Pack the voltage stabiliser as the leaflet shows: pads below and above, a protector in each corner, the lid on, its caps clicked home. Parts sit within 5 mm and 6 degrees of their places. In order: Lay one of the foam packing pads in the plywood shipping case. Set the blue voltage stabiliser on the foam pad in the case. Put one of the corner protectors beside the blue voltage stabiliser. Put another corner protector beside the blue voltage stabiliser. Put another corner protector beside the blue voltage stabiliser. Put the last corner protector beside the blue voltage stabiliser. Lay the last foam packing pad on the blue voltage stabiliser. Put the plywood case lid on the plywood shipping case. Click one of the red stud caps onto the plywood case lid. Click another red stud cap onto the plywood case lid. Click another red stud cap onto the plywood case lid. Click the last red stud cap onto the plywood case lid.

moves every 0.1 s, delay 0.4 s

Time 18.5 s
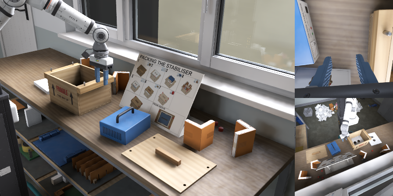C526 R452648581498600497421500561042e373548571

R532509462500499499500
R526508471500498499500
R518505480
R509502490
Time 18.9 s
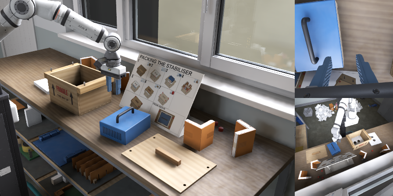C526 R467652564499600499419500559042e383560562

hold
hold
hold
hold
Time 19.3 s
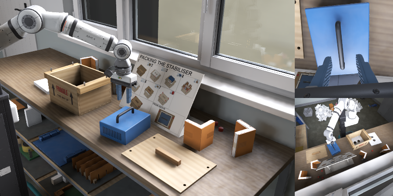C526 R477655552500600499418501558042e389569557

hold
R499508500
R499517499
R499522499
R500522499
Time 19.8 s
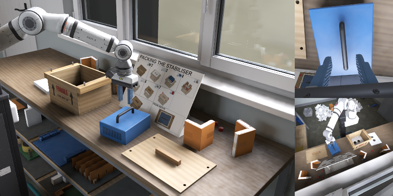C526 R478655552500600499418501558042e389568557

R499522500
R500522500
R500519500
R500515500
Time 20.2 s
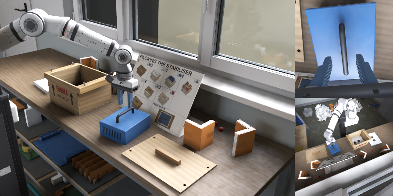C526 R477662552500600499418501558042e391572557

R500509500
hold
hold
R499499501500500500460
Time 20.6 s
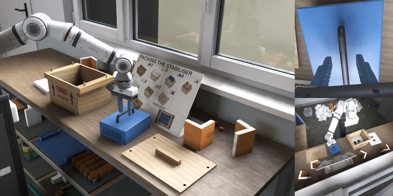C526 R477671552500600499418501558042e393575557

R499500501500500500460
R500500500500500500460
R500499500500500500461
R500499500
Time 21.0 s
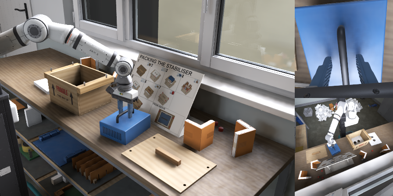C526 R477672552500600499418501558042e393576557

hold
hold
hold
hold
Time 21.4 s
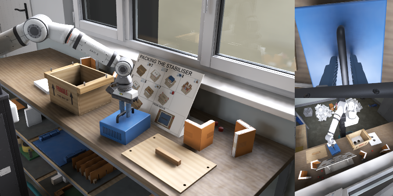C526 R477672552500600499418501558012e393576557

hold
R500496500
R500493500
R500489500
R500484500
R500479501
R499475502500499499500
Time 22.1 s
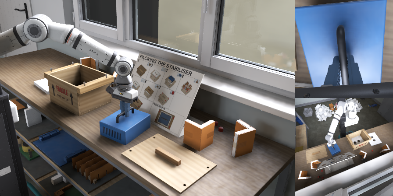C526 R477672552500600499418501558012e392575557

R495466505500496499500
R491463509500493499500
R487460514500490499500
R484460517500487500500
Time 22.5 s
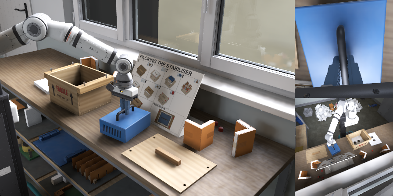C526 R477667552500600499418501557012e391573557

R483454519500485500500
R481450521500483500500
R479448524500483500500
R478449525500482500500
